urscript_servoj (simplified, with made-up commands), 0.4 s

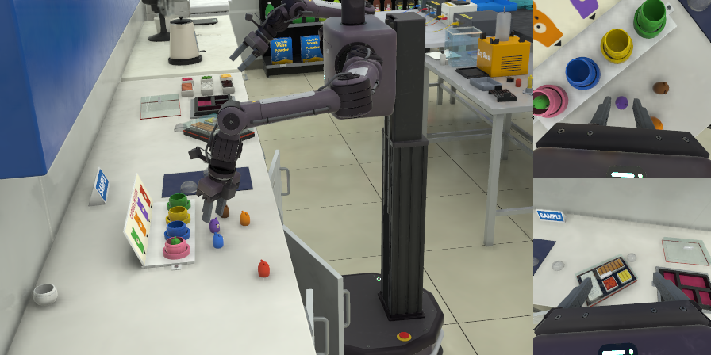R joints 82 122 -58 144 -55 5 -72, 404 -369 1109, 75 8 -66, 21 -97 11, 110. L joints 104 77 -111 83 -68 15 -124, 512 464 911, 24 -22 -95, -68 -73 0, 39. Torso joints 698. Base. Camera 450 2042 1664, -5 -92 -39, -100 8 -6
right: servoj([1.4374, 2.1301, -1.0057, 2.5053, -0.9664, 0.0929, -1.2638])
right: rq_move(0)
left: servoj([1.8203, 1.3419, -1.9378, 1.4492, -1.1820, 0.2672, -2.1688])
left: rq_move(164)
set_torso([0.698])
set_base([0.000, 0.000, 0.0000])

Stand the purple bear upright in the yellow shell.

left: servoj([1.8061, 1.3431, -1.9409, 1.4496, -1.1647, 0.2661, -2.1680])
left: rq_move(211)
set_base([0.000, 0.000, -0.0001])
